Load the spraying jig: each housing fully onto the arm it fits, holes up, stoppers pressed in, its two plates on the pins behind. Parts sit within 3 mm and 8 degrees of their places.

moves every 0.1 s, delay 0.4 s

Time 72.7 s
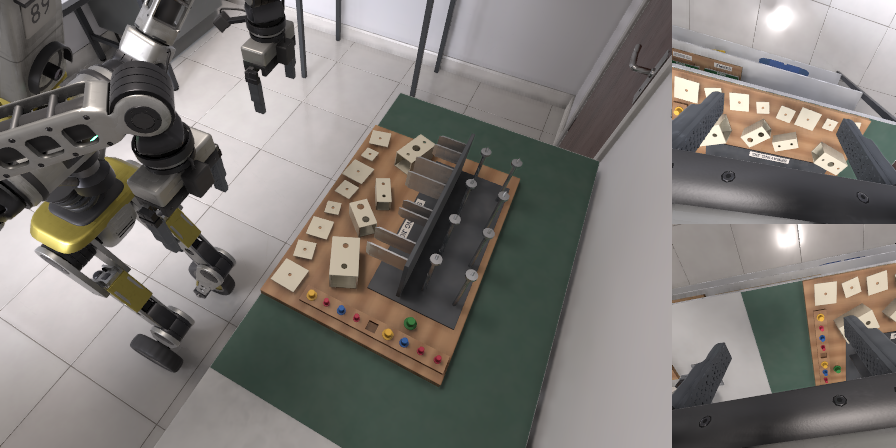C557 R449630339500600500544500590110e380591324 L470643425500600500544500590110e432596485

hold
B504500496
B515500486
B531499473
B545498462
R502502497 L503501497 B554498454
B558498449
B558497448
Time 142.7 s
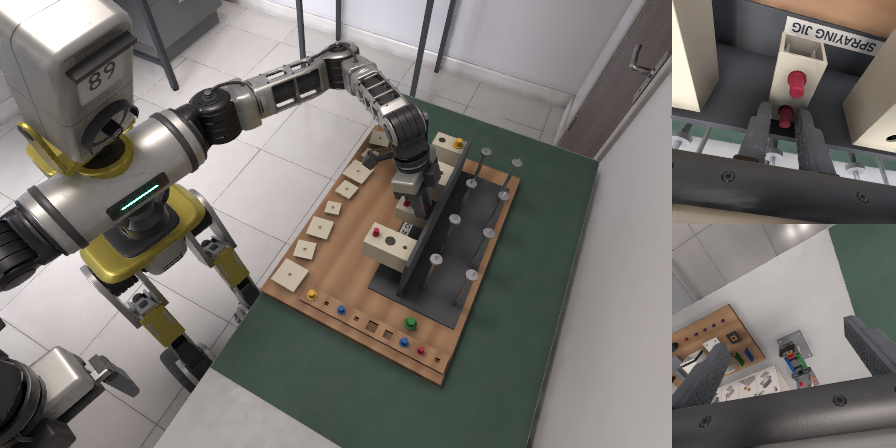C557 R430630267500600500567500574110e362596279 L547681379530594484548499588024e504646452

L498482498
L487480490500500501500e504491491
L477484479501500502500
L480490463502500503500
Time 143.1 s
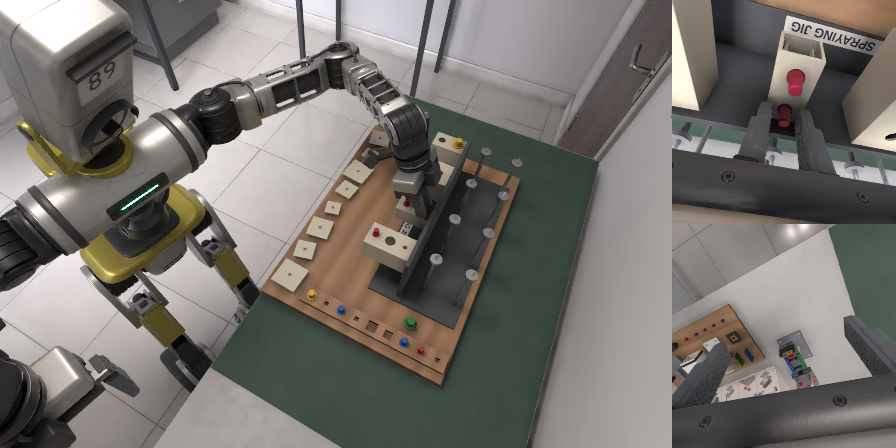C557 R430630267500600500567500574110e362597279 L547680379530594484548499588024e504646452

L489497450502500503500
L495501444502500503500
L497502443501500503500
L498506444501500503500e508494445
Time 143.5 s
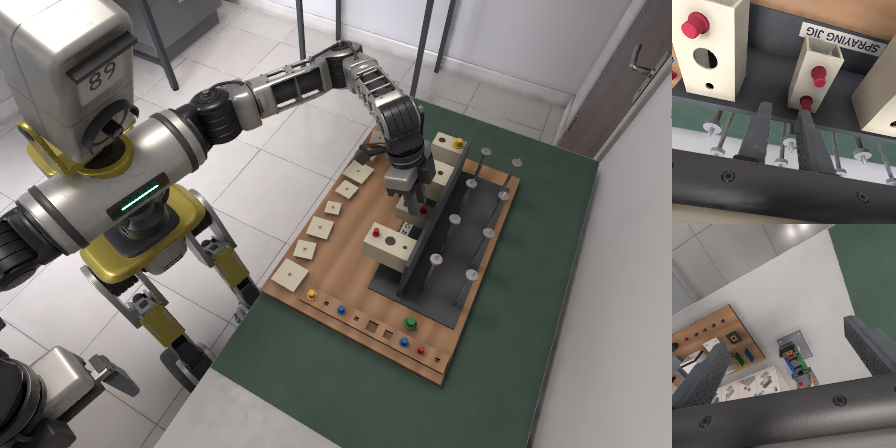C557 R430630267500600500567500574110e362597279 L540673370528595485548499588024e508642444

L500514446501500503500e504497447
L503524450501500503500e500502453
L505533455501501503500e498511455
L507540461501501502500e496515460
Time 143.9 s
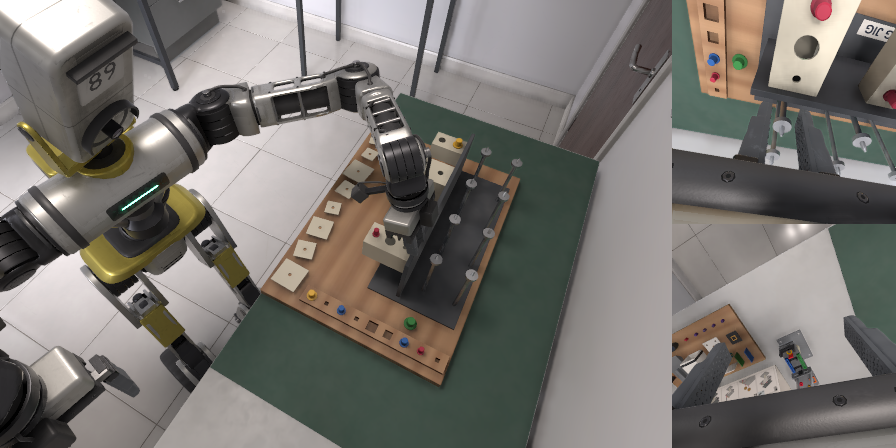C557 R430630267500600500567500574110e362597279 L539674346523597488548499588024e513640420

L508544465501500502500
L508543470501500502500
L507539474501500502500
L505531483
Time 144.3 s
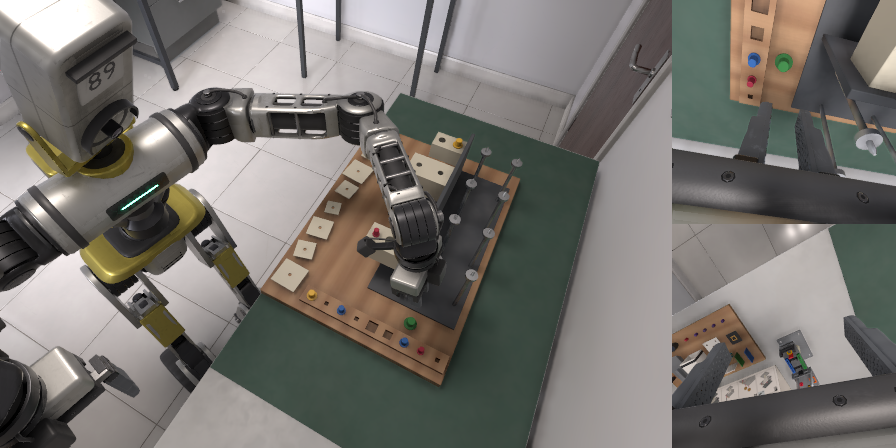C557 R430631267500600500567500574110e362596279 L540687326518598490548499588024e512643400

L503522490
L503512496
hold
hold
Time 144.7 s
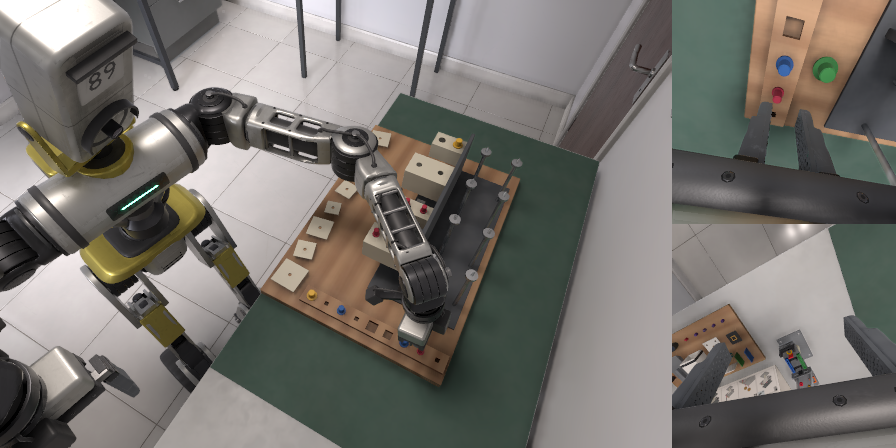C557 R430631267500600500567500574110e362596279 L543703314515599493548499588024e508650386

hold
hold
L500506500
L500512500500500501500
L500514501
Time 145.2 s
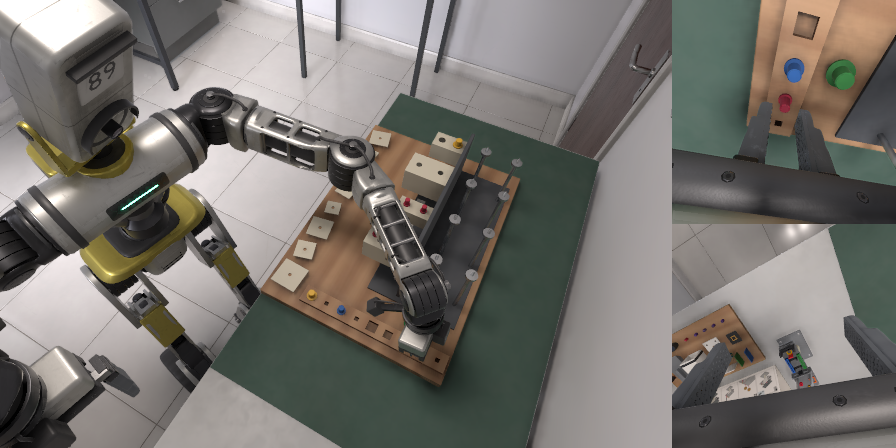C557 R430630267500600500567500574110e362597279 L543706313516598492548499588024e508652385

L500511500
L500506500
L500502500
hold
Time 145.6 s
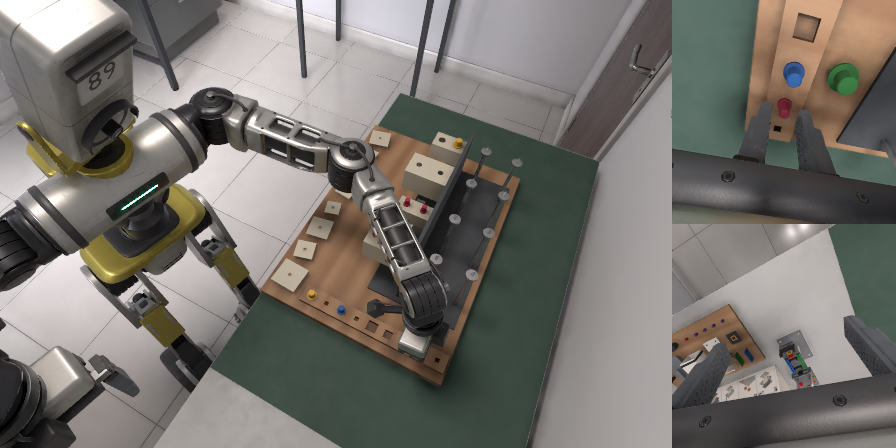C557 R430631267500600500567500574110e362597279 L543710314515599492548500588024e508654385

hold
L500500500500500500476
hold
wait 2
L500496500
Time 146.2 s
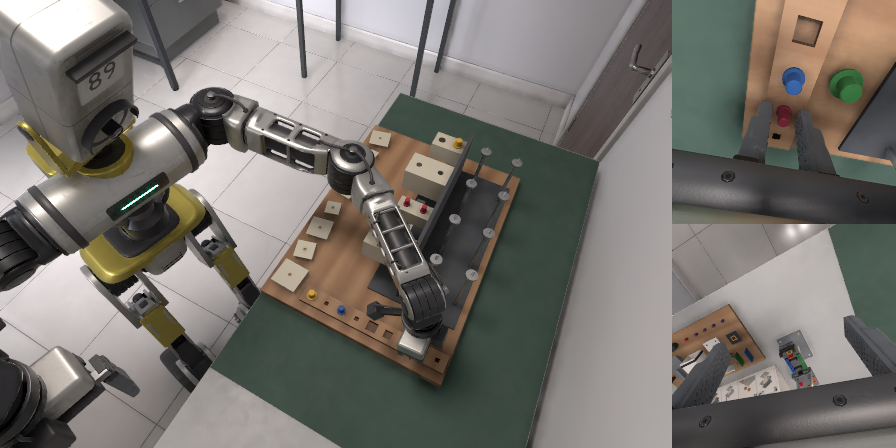C557 R430631267500600500567500574110e362597279 L543712314515599492548500588024e508654385

L500488500
L499477506
L496467518e510482523
L495460527
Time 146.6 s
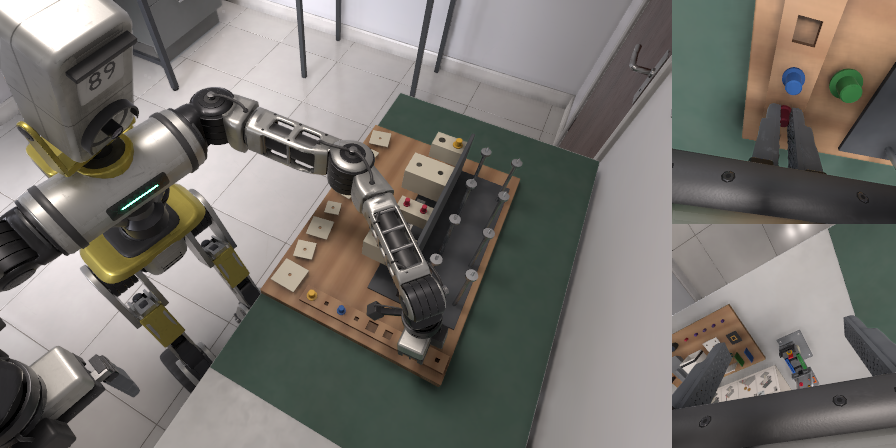C557 R430631267500600500567500574110e362597279 L543711314515599492548500588009e508654385

L494456531
L493454532
L493454533500500500500
L492457536
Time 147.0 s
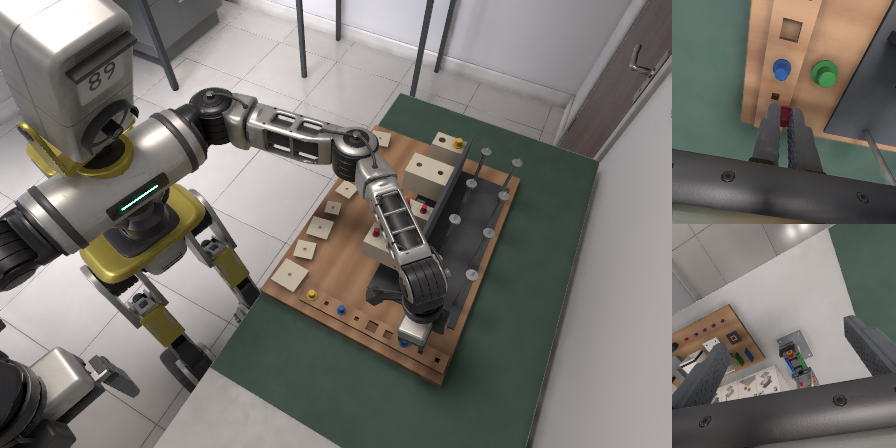C557 R430630267500600500567500574110e362596279 L542698320516598492548500588009e511648393

L491462541e501484538
L491473544
L491488545
L493503537
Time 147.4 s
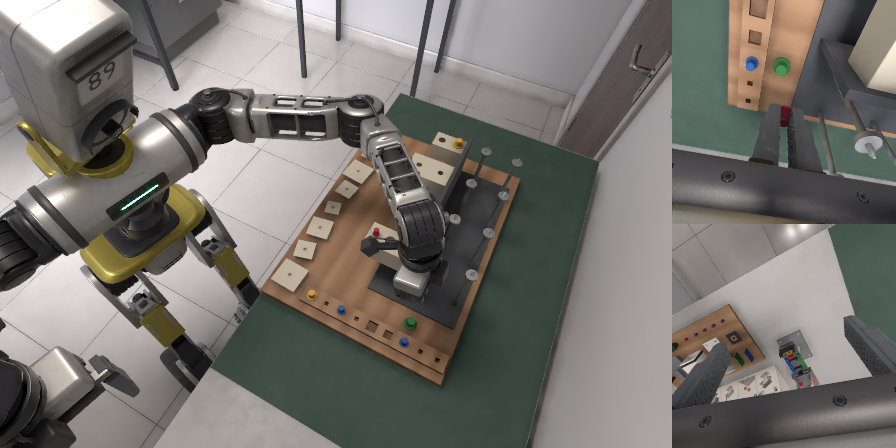C557 R430631267500600500567500574110e362597279 L539679334516598491548500588009e513641407

L495512524
L497512512
L499506504
hold
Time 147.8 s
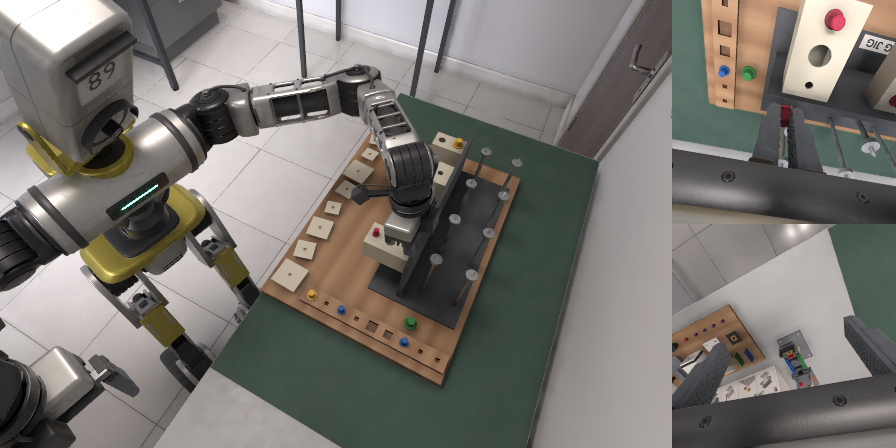C557 R430630267500600500567500574110e362597279 L535672352516598491548500588009e513639425

hold
L500504500
L500508501
L500511501
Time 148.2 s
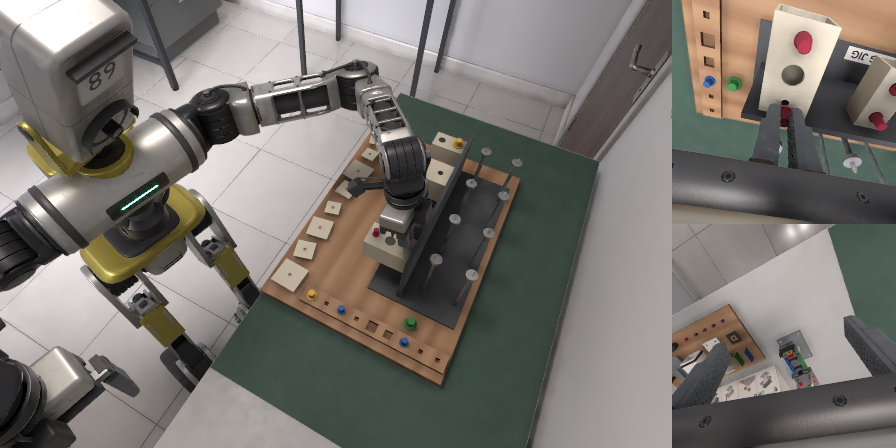C557 R430631267500600500567500574110e362597279 L535675355515598492548500588009e512641428

L500513500
L501521500
L501528500
L502518500
L502503500
